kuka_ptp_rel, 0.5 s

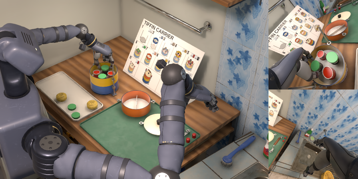R joints 84 46 -53 104 -117 99 -134, 569 -227 392, 0 0 -100, 100 0 0, 96, tips 15 -12 123, 21 106 124, 4 106 125, -13 107 122, -28 104 102. L joints 58 70 -68 65 113 -50 -50, 566 519 107, 1 -1 -100, -87 50 -1, 27, tips 15 -17 124, 15 -75 125, 7 -44 67, -10 -42 59, -22 -41 53. Torso joints 710. Base. Camera -93 -1064 1332, 36 69 -63, 88 -47 -1

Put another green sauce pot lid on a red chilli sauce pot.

L: PTP_REL {A1 2.74, A2 10.37, A3 -2.48, A4 19.58, A5 -15.70, A6 6.53, A7 31.82}
L: GRIP(27.8)
L: SET_middle({middle_x 0.0, middle_y 1.4, middle_z 4.7})
L: SET_ring({ring_x 0.1, ring_y 1.3, ring_z 5.4})
L: SET_little({little_x -0.2, little_y 0.4, little_z 4.9})
